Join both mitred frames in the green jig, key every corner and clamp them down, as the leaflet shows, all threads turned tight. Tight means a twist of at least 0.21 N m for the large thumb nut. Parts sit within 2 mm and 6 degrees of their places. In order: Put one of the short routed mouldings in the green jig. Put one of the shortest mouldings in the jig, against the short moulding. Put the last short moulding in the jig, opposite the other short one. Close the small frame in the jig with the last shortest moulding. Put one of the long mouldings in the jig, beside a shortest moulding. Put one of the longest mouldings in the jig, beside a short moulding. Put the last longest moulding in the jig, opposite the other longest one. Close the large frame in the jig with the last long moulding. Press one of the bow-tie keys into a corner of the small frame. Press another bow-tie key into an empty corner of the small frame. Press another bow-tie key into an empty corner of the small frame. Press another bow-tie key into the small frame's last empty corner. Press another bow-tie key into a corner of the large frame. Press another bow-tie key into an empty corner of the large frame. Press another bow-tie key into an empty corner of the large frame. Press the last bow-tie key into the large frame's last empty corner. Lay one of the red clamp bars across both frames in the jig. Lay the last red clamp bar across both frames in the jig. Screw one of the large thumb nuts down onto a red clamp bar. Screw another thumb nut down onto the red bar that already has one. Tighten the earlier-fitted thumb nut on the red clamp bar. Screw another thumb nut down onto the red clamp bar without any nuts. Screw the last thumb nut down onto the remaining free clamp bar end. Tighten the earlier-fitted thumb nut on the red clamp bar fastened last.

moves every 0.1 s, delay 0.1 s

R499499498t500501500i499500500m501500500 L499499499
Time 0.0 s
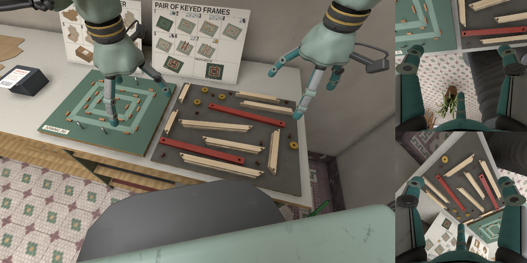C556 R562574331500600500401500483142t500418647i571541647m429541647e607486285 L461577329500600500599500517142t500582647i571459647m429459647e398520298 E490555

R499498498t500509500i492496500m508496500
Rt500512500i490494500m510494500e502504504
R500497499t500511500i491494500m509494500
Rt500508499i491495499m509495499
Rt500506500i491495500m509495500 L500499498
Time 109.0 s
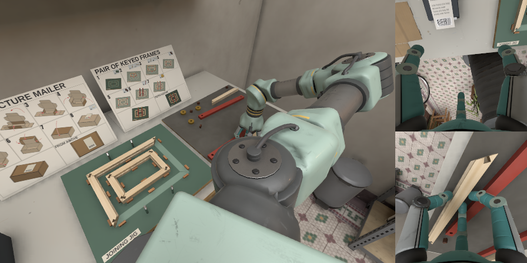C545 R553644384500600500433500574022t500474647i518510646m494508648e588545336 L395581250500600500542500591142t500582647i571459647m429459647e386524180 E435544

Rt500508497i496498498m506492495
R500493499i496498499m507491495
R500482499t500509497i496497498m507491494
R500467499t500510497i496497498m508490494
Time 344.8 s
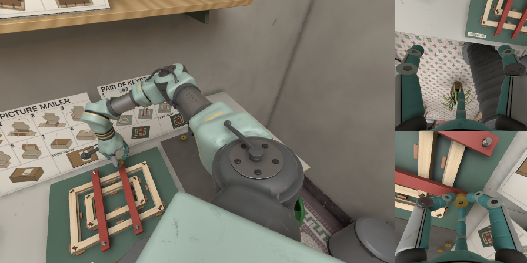C545 R421650361500600500491500600024t500480646i517510646m484511646e486564361 L396582250500600500542500591142t500582647i571459647m429459647e387524180 E435544

R501498498501574500500i487493494
R501498498501574500500t500510496
R501498498500574500500
R501498498500574500500
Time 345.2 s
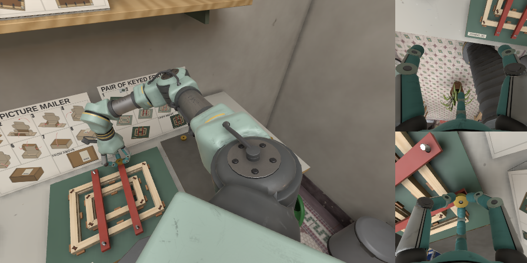C545 R421650361500600500570500571023t500480646i517510646m483510646e487567361 L396582250500600500542500591142t500582647i571459647m429459647e387524180 E435544

R501498498500575500500
R501498498501575500500e501515497
R501498498501574500500
R501498499501574500500t500510495i488494494m512490493
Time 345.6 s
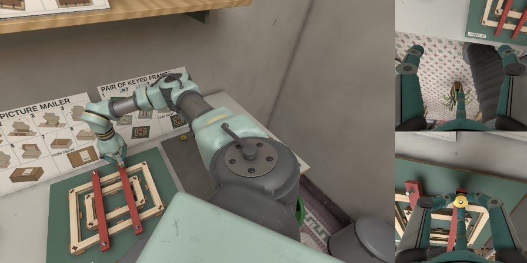C545 R421650360500600500600500492023t500480646i517510646m483510646e489571360 L396582250500600500542500591142t500582647i571459647m429459647e387524180 E435544

R501498499500574500500
R501498499500574500500
R501498499500574500500
R501498499501574500500
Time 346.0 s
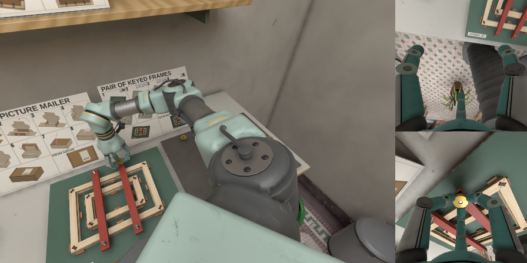C545 R421650360500600500558500419023t500480646i516510646m483510646e490575360 L396582250500600500542500591142t500582647i571459647m429459647e387524180 E435544

R501498499501575500500
R501498499501575500500
R502498499500574500500m512489493
R502498499500574500500
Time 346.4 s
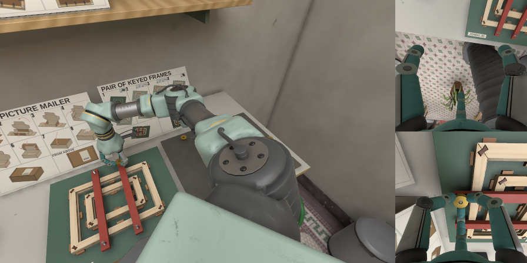C545 R421650360500600500475500403023t500480646i516510646m483510646e491579359 L396582250500600500542500591142t500582647i571459647m429459647e387524180 E435544

R502498499500574500500
R502498499501574500500
R502498499501574500500
R502498499500570500500i490492495
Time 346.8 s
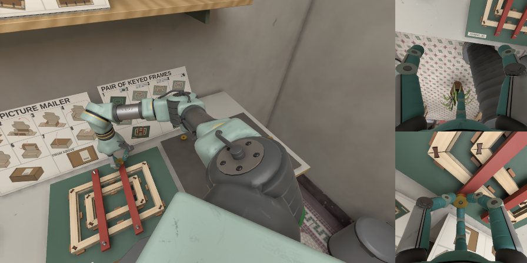C545 R421650360500600500410500456023t500480646i516511646m482509646e492583357 L396582250500600500542500591142t500582647i571459647m429459647e387524180 E435544

R503498499500550500500
R503498499500527500500
hold
hold
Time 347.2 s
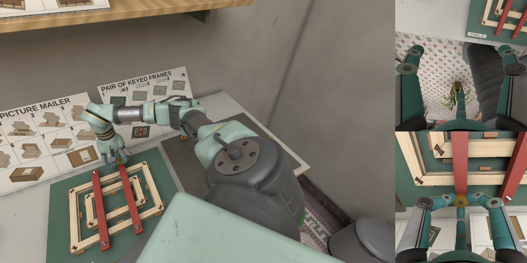C545 R421650361500600500400500510023t500480646i516510646m482509646e492586356 L396582250500600500542500591142t500582647i571459647m429459647e387524180 E435544

hold
Rt500507497i492494496m510492495
Rt500502499i497498499m503497499
Rt500499500i501500500m499500500
Rt500498500i502501500m498501500
Rt500496500i503501500m497501500
